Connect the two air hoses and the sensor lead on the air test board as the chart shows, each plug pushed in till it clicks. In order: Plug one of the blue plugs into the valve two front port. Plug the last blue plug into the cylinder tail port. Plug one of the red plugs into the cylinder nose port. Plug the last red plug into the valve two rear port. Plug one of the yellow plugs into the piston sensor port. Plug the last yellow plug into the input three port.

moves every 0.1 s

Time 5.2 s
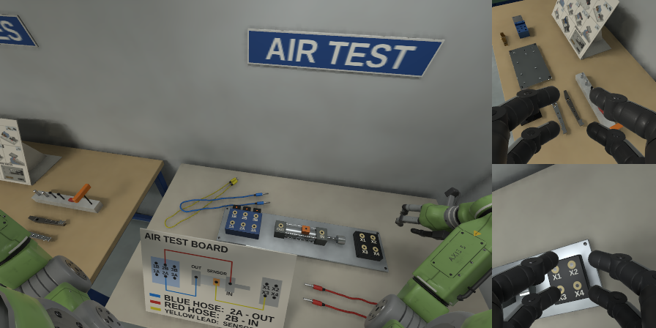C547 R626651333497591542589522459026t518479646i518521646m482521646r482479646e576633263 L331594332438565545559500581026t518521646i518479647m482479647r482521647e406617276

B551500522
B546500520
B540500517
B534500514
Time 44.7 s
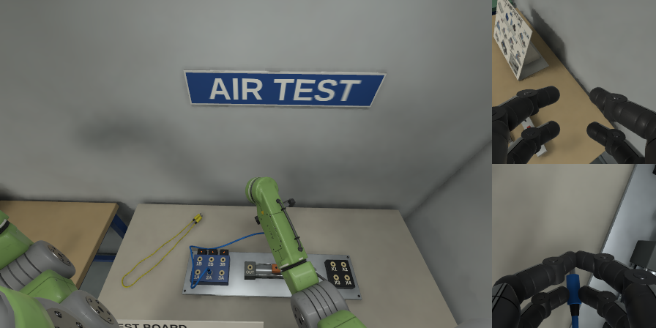C547 R526685343522597498539489409000t518497645i518507646m482511646r482488646e539634272 L332582332438565545559500581026t518521646i518479647m482479647r482521647e401608281

R483484497489493525500
R483485493489494525500
R483487488489494524500
R483489481489494524500
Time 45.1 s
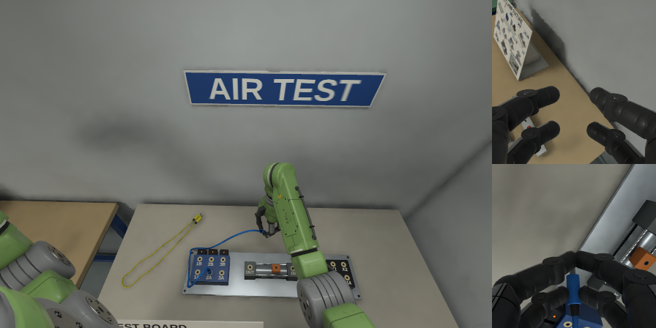C547 R518679340489598483551491415000t518497645i518507646m482511646r482488646e542630276 L332581331438564545559500581026t518521646i518479647m482479647r482521647e401608281

R483492474489494524500
R485496464490494522500
R487500458491495520500
R490506459492496517500
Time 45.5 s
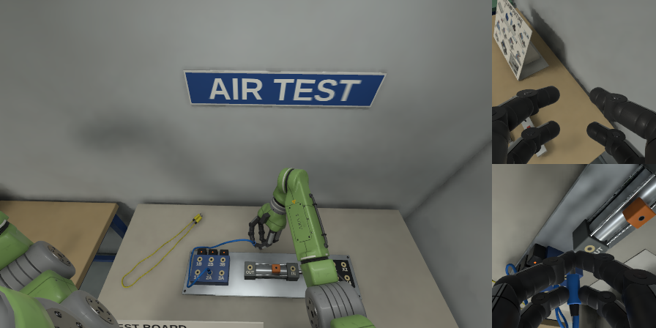C547 R510677326462587468560498420000t518497645i518507646m482511646r482488646e546632270 L332582331438565545559500581026t518521646i518479647m482479647r482521647e401608280

R492511466493496513500
R496514479495498508500
R498514492
R500510498
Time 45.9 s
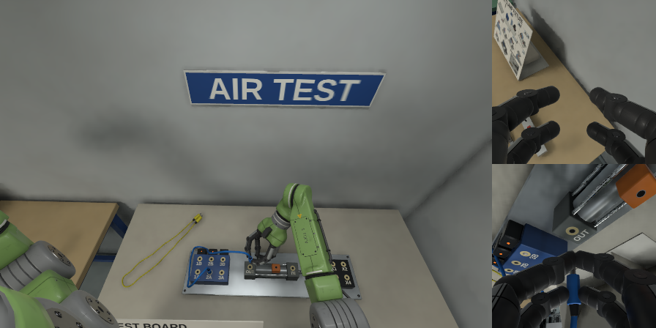C547 R507681317452579461563500422000t518497645i518507646m482511646r482488646e547636265 L332581332438564545559500581026t518521646i518479647m482479647r482521647e401608281

hold
hold
hold
hold
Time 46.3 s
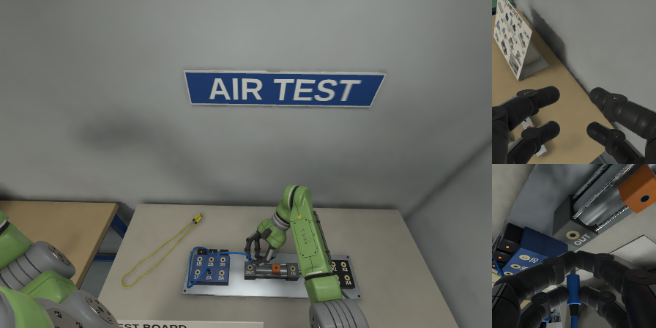C547 R507683317452579461563500422000t518497645i518507646m482510646r482488646e548636265 L332582332438565545559500581026t518521646i518479647m482479647r482521647e401608281

hold
L502499499
hold
L502498499
